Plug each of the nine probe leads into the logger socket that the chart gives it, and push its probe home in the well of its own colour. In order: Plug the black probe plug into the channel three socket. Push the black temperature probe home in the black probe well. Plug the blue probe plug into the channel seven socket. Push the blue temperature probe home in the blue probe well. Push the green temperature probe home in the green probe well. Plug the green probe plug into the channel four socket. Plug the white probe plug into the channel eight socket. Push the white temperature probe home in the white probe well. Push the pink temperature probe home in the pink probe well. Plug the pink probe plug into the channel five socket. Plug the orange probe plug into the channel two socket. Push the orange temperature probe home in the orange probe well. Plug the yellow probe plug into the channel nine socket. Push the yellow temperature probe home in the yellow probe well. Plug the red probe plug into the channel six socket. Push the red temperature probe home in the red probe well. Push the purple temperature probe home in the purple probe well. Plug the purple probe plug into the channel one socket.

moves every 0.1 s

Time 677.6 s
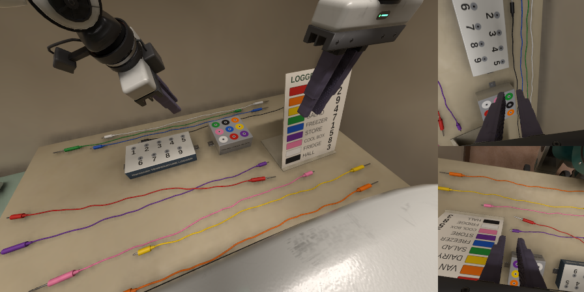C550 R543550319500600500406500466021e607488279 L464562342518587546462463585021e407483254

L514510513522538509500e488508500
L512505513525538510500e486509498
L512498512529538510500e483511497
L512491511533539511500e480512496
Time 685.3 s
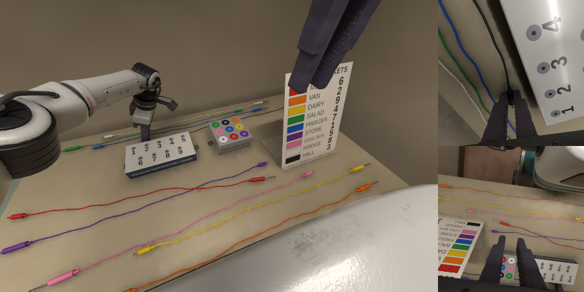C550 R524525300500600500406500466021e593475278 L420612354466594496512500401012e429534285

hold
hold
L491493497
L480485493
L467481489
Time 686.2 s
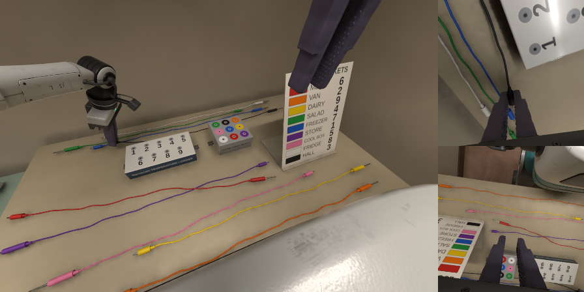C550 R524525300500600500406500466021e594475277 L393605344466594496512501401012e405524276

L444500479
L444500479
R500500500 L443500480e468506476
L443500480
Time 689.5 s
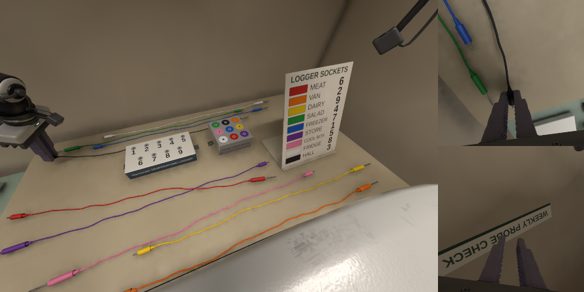C550 R519489348421486560448463423021e625542278 L350605328466594496512500401012e382524258

R507467484522497516500e499523494
R504468478523496515500
R496470471524494513500
R488474466524492509500
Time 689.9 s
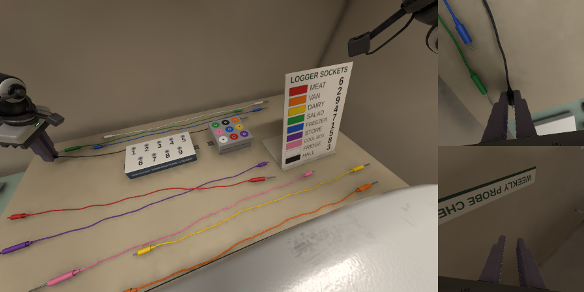C550 R519474337425447540462485409021e623552278 L350605328466594496512500401012e382524258

R479480464524491504500
R473486465523492500500
R470491469521495496500
R470495475519497494500
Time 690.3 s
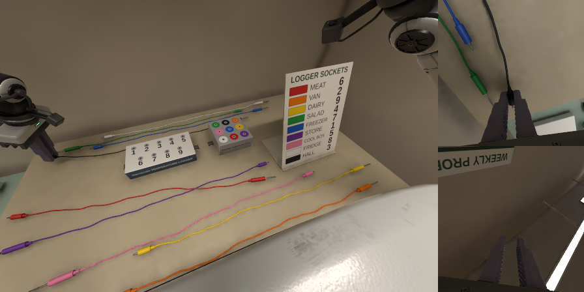C550 R507468322422439513471517406021e619551288 L350605328466594496512500401012e382524258

R472499478518498493500e493479517
R472502480519499491500e492481517
R470505482520500490500e490480518
R469508484522502489500e491477516
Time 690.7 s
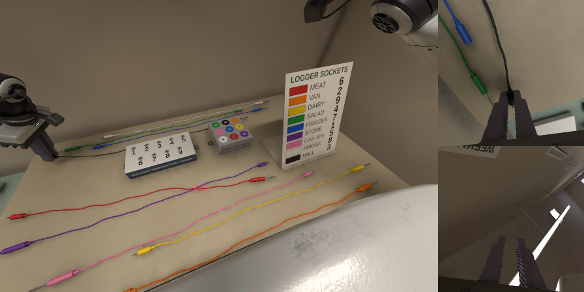C550 R495469313414449496476547415021e615543296 L350605328466594496512500401012e382524258

R470510487523504488500e491476514
R473512490524504487500e491476511 Le500499499
R476514493525504488500
R478516496525505488500
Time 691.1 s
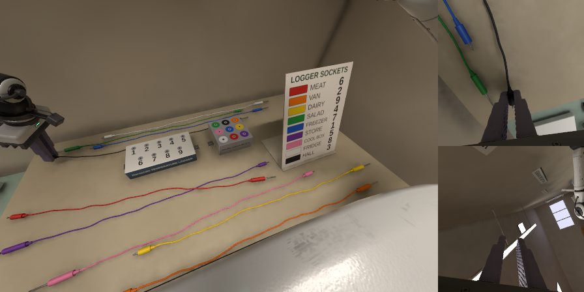C550 R483475309406468485483578440021e610534302 L350605328466594496512500401012e382524258

R480517498525504488500
R482518499525503489500
R483520500525502489500
R485521501524501489500
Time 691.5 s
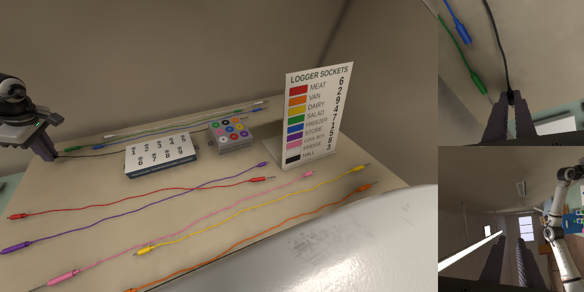C550 R475483309402491481496597474021e606526306 L350605328466594496512500401012e382524258

R487523502524499488500
R488525502525498488500
R489526503524497488500
R491528503523495487500
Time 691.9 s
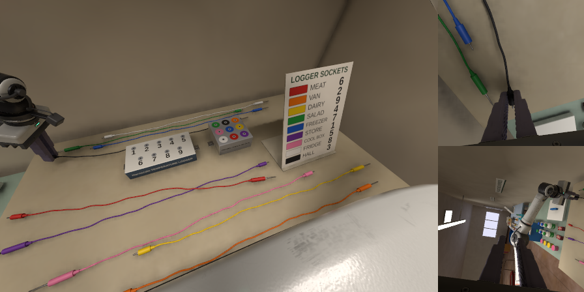C550 R470494310404516478514598511021e600521310 L350605328466594496512500401012e382524258

R493529503523494487500
R495531504523493486500
R497532506522492486500
R498533506521491485500e482485506
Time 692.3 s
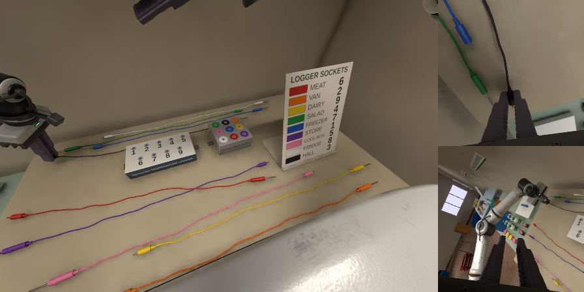C550 R468506312411540478528586542021e592516314 L350605328466594496512500401012e382524258

R500533507520490485500
R502532507519488485500
R504533508518487484500
R505532509518487483500
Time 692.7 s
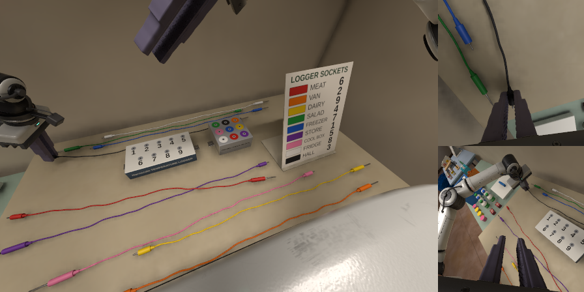C550 R469522315430568479535559573021e583511316 L350605328466594496512500401012e382524258

R506531509517487483500
R508530510515486483500
R509529511514484483500
R510528511513484483500
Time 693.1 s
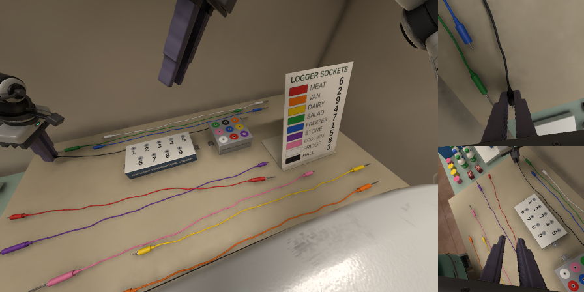C550 R472534319451586483529535589021e573507319 L350605328466594496512500401012e382524258

R510526510513484482500e475487500
R511523511512483482500e473484498
R511521512511482481500
R510520512510482481500
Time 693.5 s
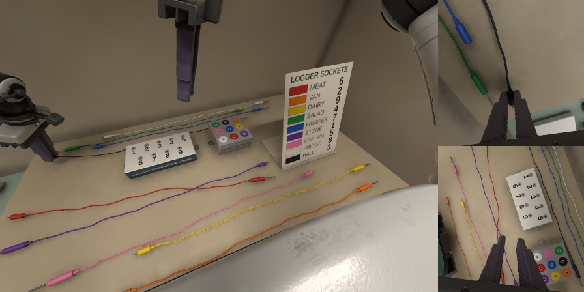C550 R478545325484598492507510599021e561502319 L350605328466594496512500401012e382524258

R510518512509483481500
R509515511508483481500e470490495
R508513511507482481500e469483490
R505510509505484483500e471482487
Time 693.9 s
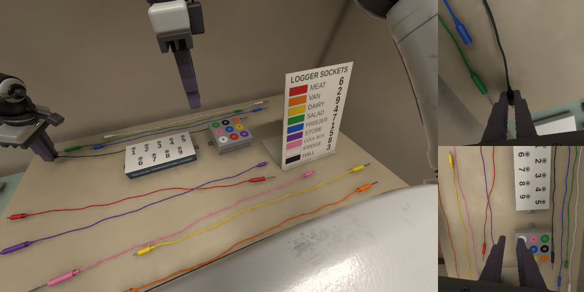C550 R481552330513599502482500598021e547498316 L350605328466594496512500401012e382524258

R503506507504488487500e477486488
R502504505503491490500e481488489
R502504505503491491500e482489489
R501503504502493493500e487493492
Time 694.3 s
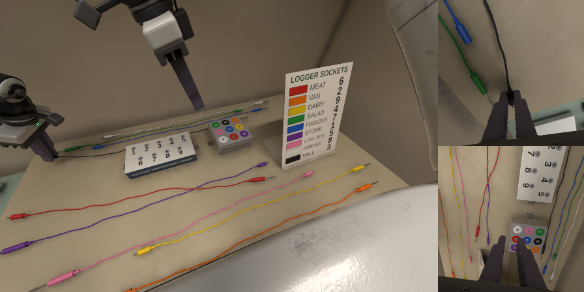C550 R482554332528596510468500595021e538492311 L350605328466594496512500401012e382524258

hold
hold
R502500501
R508501511501500499500e503499500
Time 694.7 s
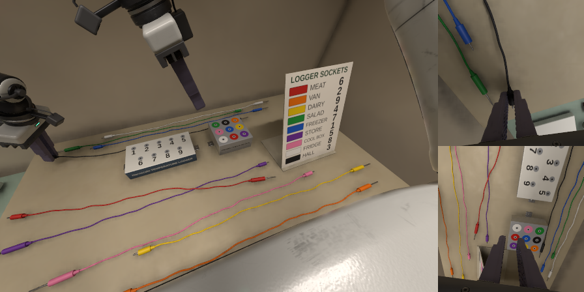C550 R483554333529595510466500594021e537491311 L350605328466594496512500401012e382524258

R518503522501500497500e506495498
R533505530501500496500e516496501
R546506533502500495500
R554507531502500496500
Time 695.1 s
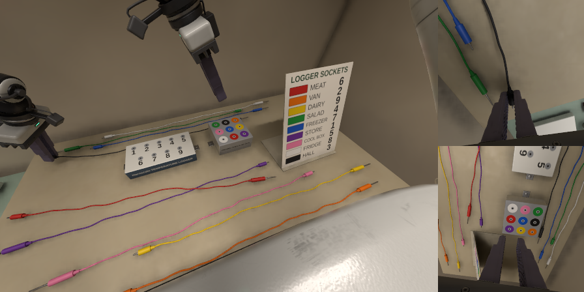C550 R499556346535593512467500594021e544490311 L350605328466594496512500401012e382524258

R553508530502500496500
R537508541502500495500
R518509553502500494500
R507513558502500494500
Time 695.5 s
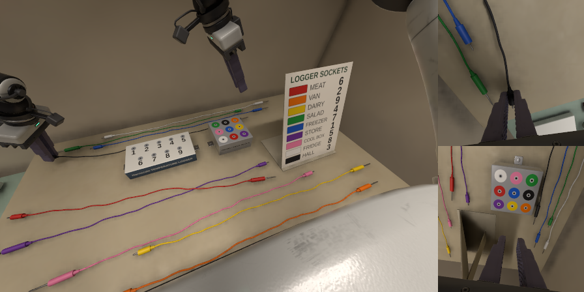C550 R513560366541590514467500594021e550495315 L350605328466594496512500401012e382524258

R504518556502500495500
R504526548502500496500
R502534539502500497500
R500542527502499498500
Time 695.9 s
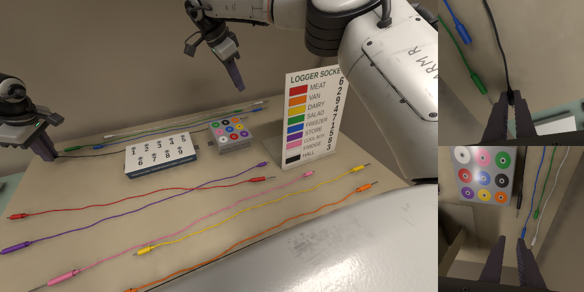C550 R514571383546588515468501595021e536509320 L350605328466594496512500401012e382524258

R499546516502499498500
R499547507
R498545502
R498538500
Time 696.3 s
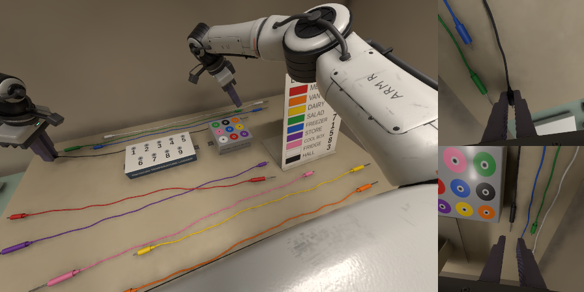C550 R514593387548586516467500594021e533520322 L350605328466594496512500401012e382524258

R499530500
R499517500
hold
hold
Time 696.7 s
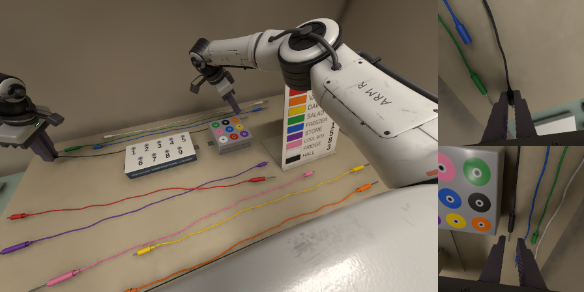C550 R514599387548586517467500594021e533525323 L350605328466594496512500401012e382524258

hold
hold
R498508499502499496500
R496517499503499492500e485520497
R496523499503499491500e480525496
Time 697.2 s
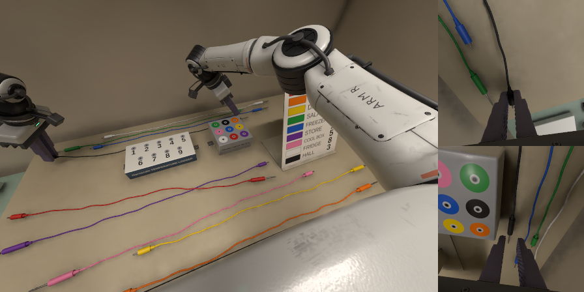C550 R513602387552583519466500594021e530528323 L350605328466594496512500401012e382524258

R498523499502500493500
R499520500
R499517500501500499500
R500509500
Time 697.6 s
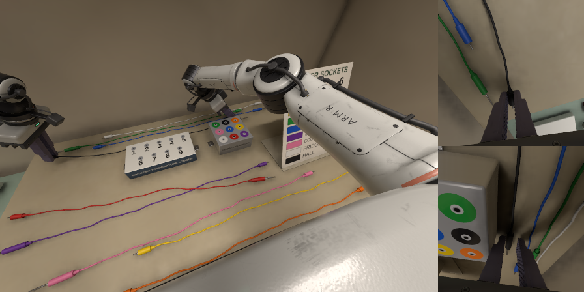C550 R513610387557579521466500594021e524536321 L350605328466594496512500401012e382524258

R500503500
hold
hold
R500500500500499500479
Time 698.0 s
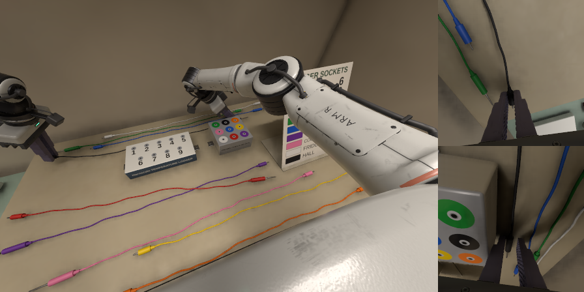C550 R513612387557579521466500594021e524537321 L350605328466594496512500401012e382524258

hold
R500500500500500500500
hold
hold
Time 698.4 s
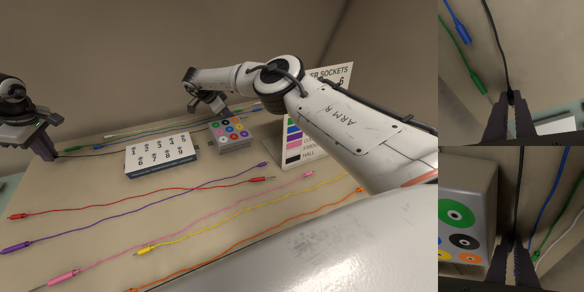C550 R513612387557579521465500594012e524537321 L350605328466594496512500401012e382524258

hold
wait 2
R498485497499502501500 L502485500500499499500
R496468494499503503500 L506467500500499498500
R495451489499506505500 L514451497501498495500
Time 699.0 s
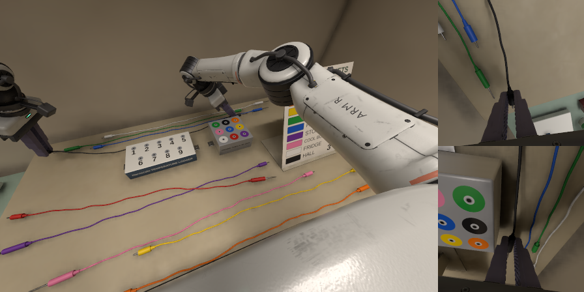C550 R512603385556581519468499595012e526532321 L352596328468595496513500401012e382521257

R493441484498508506500 L522443495501495492500
R490436479497510508500 L535445492502493487500
R487438474497512510500 L549455490503491483500
R482444466497516513500 L561469491504488480500
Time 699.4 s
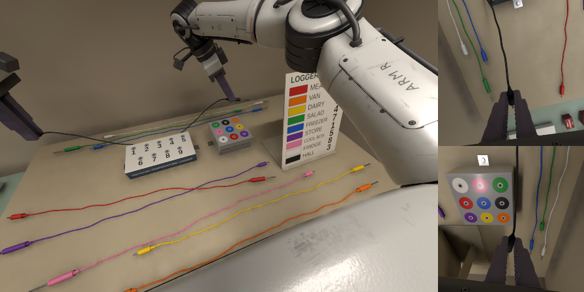C550 R506576375546589508484499599012e531515321 L369574325488599499525502403012e381511252

R477451460498520516500 L570482494506487477500e490494482
R472463459500523519500 L574493498508486475500e486501479
R467476459501525522500 L576498503510485474500e484508478
R465489466503527523500 L575501510512484473500e484513479
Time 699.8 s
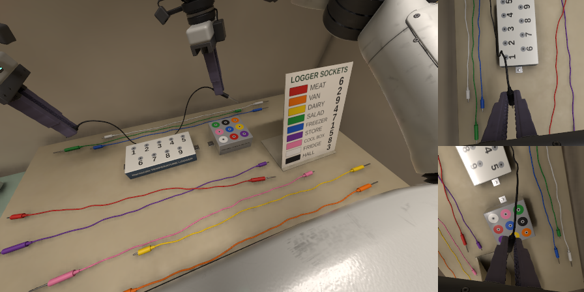C550 R495562359523597498514498599012e542504319 L397571324518598510543502410012e376510243

R465497474505527523500 L573502516514484473500
R467500484507527522500 L566502521516483473500
R471501493509526521500e534493496 L558501524518483474500
R478501503511526520500 L548501526520483476500
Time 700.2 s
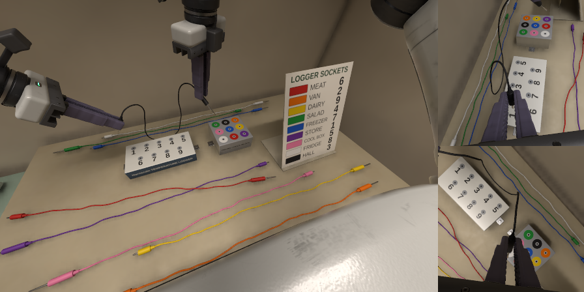C550 R481561352488599510556499583012e557500318 L428571334548576544566501425012e370518235

R486501509513525518500 L539501526521483478500
R494501511511520514500 L525503519518487483500
R499500510509515509500 L514505512513491488500
R502500509508512507500 L508507509511493491500e499504498
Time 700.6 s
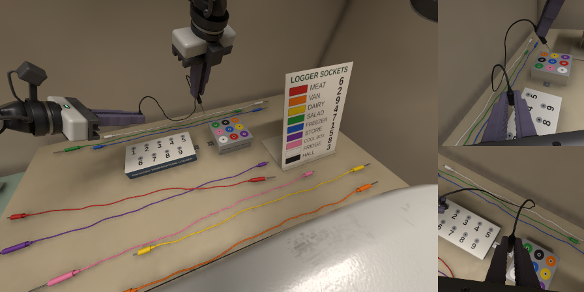C550 R478561356475592530577500563012e567499316 L437573342552551568579501439012e367525231

R503500510508512506500 L506509509510493492500e502494503
R505500510508512506500 L508510506508495493500e501507505
R509501510508511505500 L506515503506497495500
R510500509508511504500 L501520502504497497500
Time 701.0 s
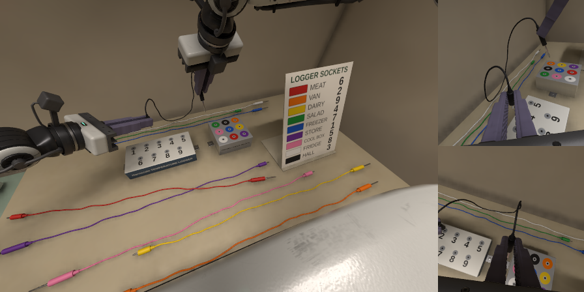C550 R480561360474586544586500551012e571497314 L440577344552539576583500444012e366530231

R511500509508511504500 L498521502504497498500
R513500510509511504500 L499521503504498498500
R523504512512516504500 L499525502
R534509514516521505500e507497496 L499528501501499499500
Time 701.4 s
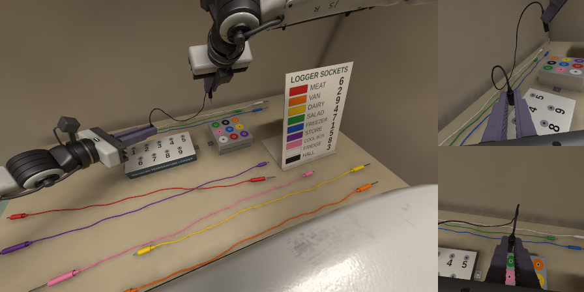C550 R489562365481575564596499529012e575496312 L440589345551534579584500446012e367546229

R538519512517520505500e504503500 L499520500500499500500
R534529507514517503500 L500508500
R521534504508510501500
R507532502503504500500
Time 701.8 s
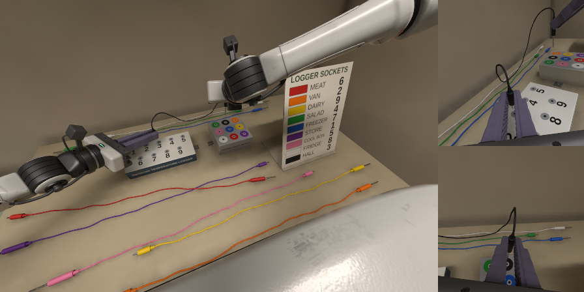C550 R501573368492562578599500510012e575500315 L439592345550534580585500447012e367551229

R500521500
R500508499
hold
hold
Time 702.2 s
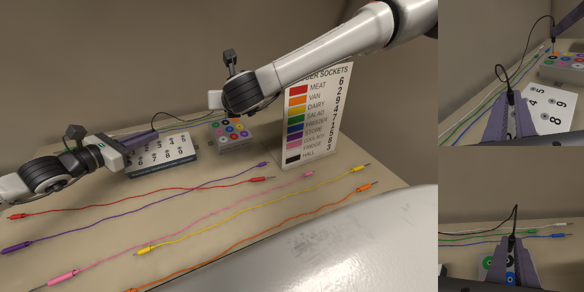C550 R501578368493562578600500509012e573503317 L439592345550534580585500447012e367551229

hold
R500503501 L501504499500500499500
R500508501 L501508499
R500510501 L500510500
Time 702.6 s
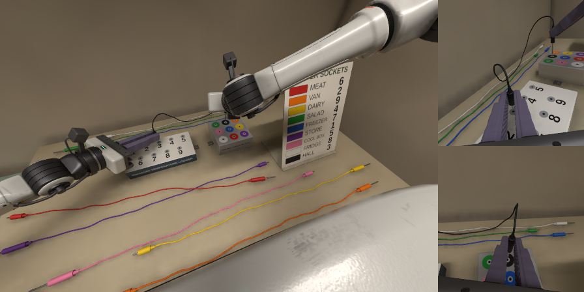C550 R501581368493562578600500509012e573504317 L440594345550534580585500447012e368553229

R500509500 L500509500
R500510500e501512505 L500509500
R500511500e502516506 L500509500
R500509500e501509503 L500507500
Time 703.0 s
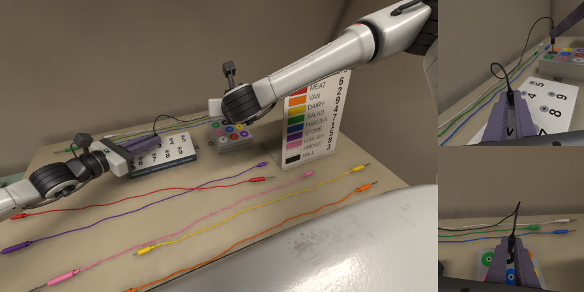C550 R501585368493562578600500509012e573509319 L440598345550533580585500447012e368555229

hold
hold
hold
hold
R500510500 L500510499
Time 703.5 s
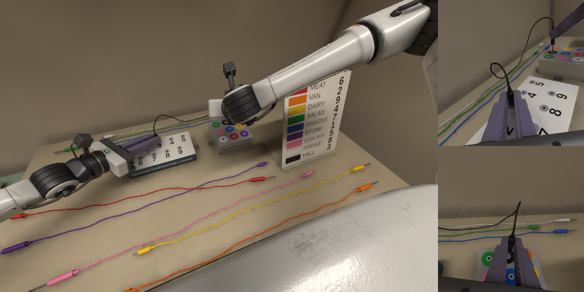C550 R501585368493562578600500509012e573509319 L440598345550533580585500447012e368556229

R500520501 L499518499
R500525500 L499521498
R500526500 L499522498
R500524500498500500500e494509504
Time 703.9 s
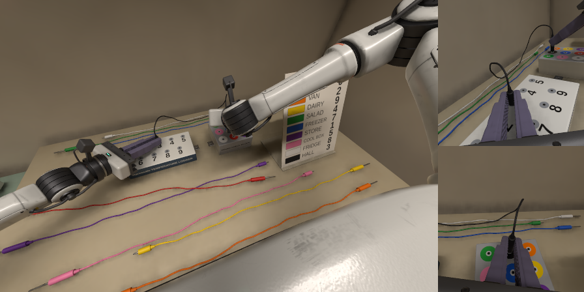C550 R501591369493560580600500509012e570514322 L439600345551530581584501446012e369559229

R499517499
R500518500 L499520498
R500517500 L499518498
R500511500 L500510500
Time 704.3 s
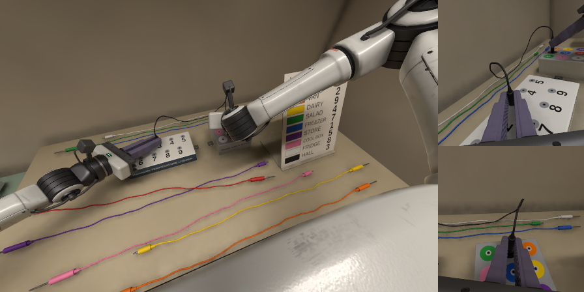C550 R501593369493558581600500509011e569515323 L439600346551530581585501447012e369559229

R500505501 L501502501
R500504501 L501500501
hold
hold
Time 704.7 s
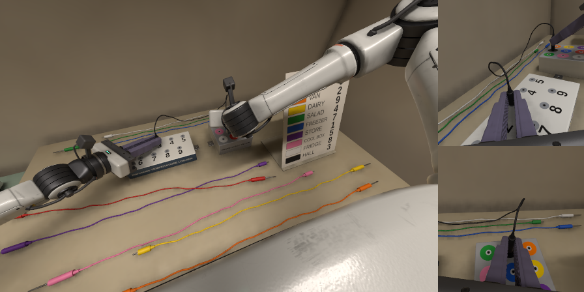C550 R501592368493560579600500509011e571513322 L440599345550534580585500447012e369557229

R499502501498500500510 L500500500500500500510
R499501501498500500507 L500501500500500500506
R499500501
hold
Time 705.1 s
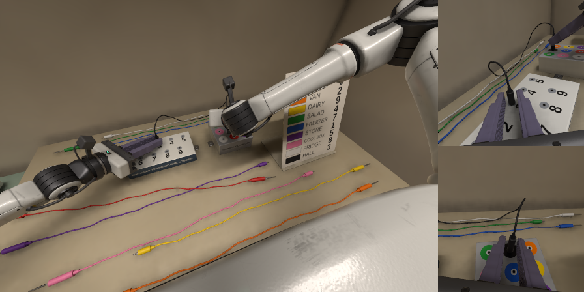C550 R501592368493561579600500509018e571513321 L440600345550534580585500447022e369557229

hold
hold
hold
hold
R501491491500499500508 L495492491500500500508
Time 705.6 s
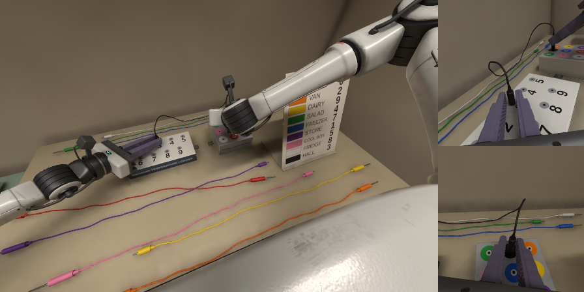C550 R501592368493562578600500509018e571513321 L440600345550534580585500447018e369557229

R499480482499498500500 L490483482499501501500
R492468480496495500500e509477489 L492469482498502502500
R484461483493491499500 L497457488496502503500e492452495
R480466487491489498500 L501459492493503505500e496455500
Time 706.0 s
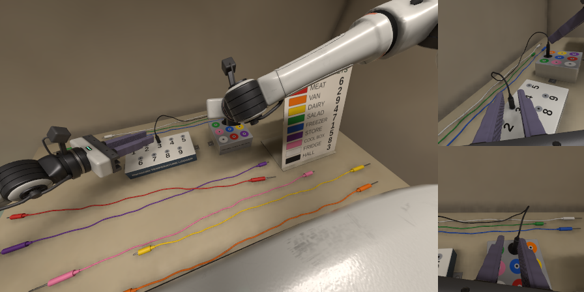C550 R498580361487566574599500517026e575505317 L437587338550538578584501445026e365542224

R480480489491488497500e503489493 L504470493491505507500e500463505
R479489491491487497500e503494495 L505477494489506507500e502474508
R479491492490486497500e501494496 L505479495488507508500
R477491488488483496500 L503481493486509511500
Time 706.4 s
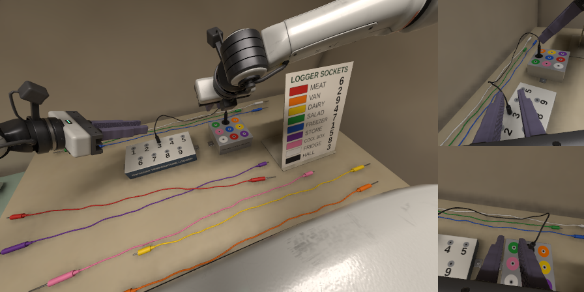C550 R490573357479575563594499533026e576500314 L438576336551552568580501440026e365529227

R476494483485478493500 L498487489481512516500
R479498480484474490500 L490493486478514521500
R486500480484473488500 L482497486478514523500
R495500481485473486500 L473500487480514524500
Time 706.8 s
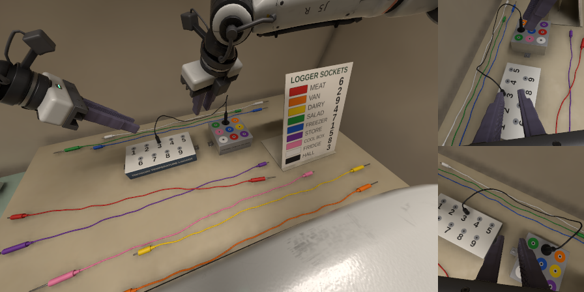C550 R480571348473591532575499566026e572500316 L434571330542583536565501424026e371519239

R503500484486472485500 L463501489481514526500
R512501490488472484500 L455501494482514527500
R519501497490472483500 L449501499484514528500e532479533
R525501506492473481500 L443502505485514530500
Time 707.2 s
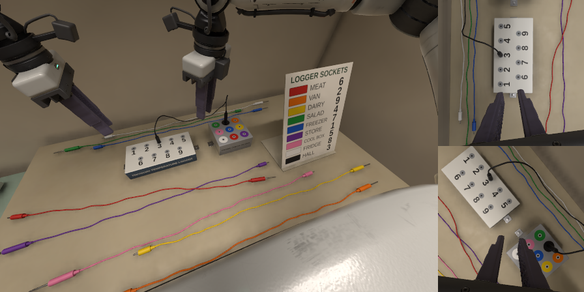C550 R485571344488599506542500591026e564503319 L416571327510599505546500411026e383509253

R529501514494473480500 L439502512487514531500
R531501524496473480500 L438504520489514531500
R532501533498473479500 L438507528491513531500
R531501542500473479500 L444515532493512529500
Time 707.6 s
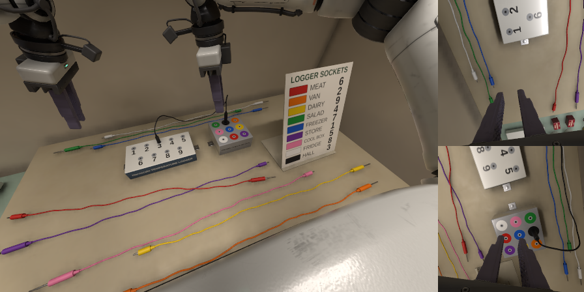C550 R496571352514599499507500600026e553505320 L394571333472596491529500404026e399509268

R528501552503473479500 L452526532495511525500
R523503559505473480500 L465537526498509519500
R517507563507474481500 L480546516500505511500
R511515561508477484500 L491548507500502505500
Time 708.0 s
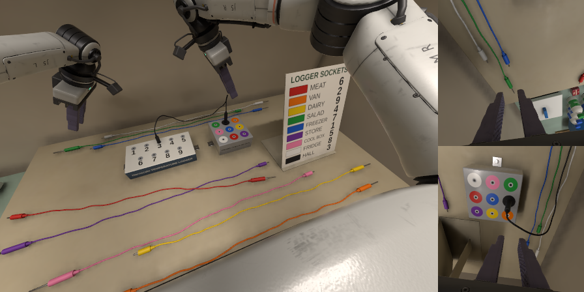C550 R507572374540591513468501595026e538510321 L377583345443581491515499401026e408521277

R506525555508480487500 L497542503
R502535542506485491500 L500528501501501501500
R499543524504492495500 L499512501
R498543511503496498500 L499502500
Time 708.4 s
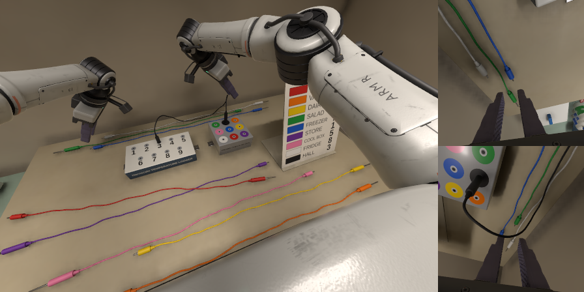C550 R509584394550581531446501584026e529523321 L375598346440580491514500401026e409528278

R499538504
R499526501
R499512501
hold
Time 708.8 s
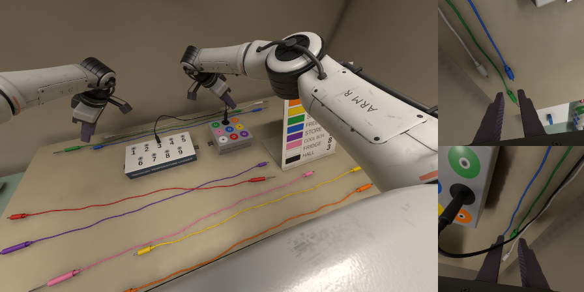C550 R509598396550580533444500583026e528529322 L375598346440580492514500401026e409528278

hold
L501510500499500505500
L502521499498499510500
L502526499498499510500
